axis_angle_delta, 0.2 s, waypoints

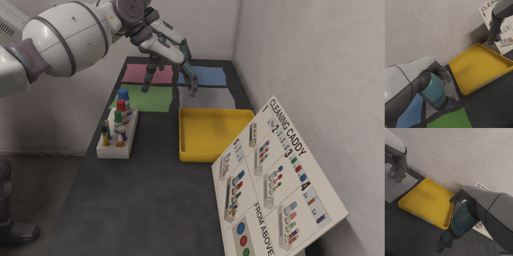R 849 -65 224, 1 1 -100, 100 -1 1, 119, tips 22 -14 152, 30 130 153, 6 130 155. L 851 145 216, 1 0 -100, -100 0 -1, 49, tips 21 -24 153, 30 -93 155, 6 -93 155. Base. Camera 873 -891 611, 6 84 -54, 100 -3 6

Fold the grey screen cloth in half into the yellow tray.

right position: 0.1 0.1 -0.1; rotation: -0.80 0.61 -0.01 0.1; thumb: 0.0 0.0 0.0; index: 0.0 0.0 0.0; middle: 0.0 0.0 0.0
left position: 0.1 0.1 -0.1; rotation: -0.81 0.59 0.00 0.1; gripper: 4.9; thumb: 0.0 0.1 0.0; index: 0.0 -0.1 0.0; middle: 0.0 0.0 0.0
base: 1.1 1.9 0.0
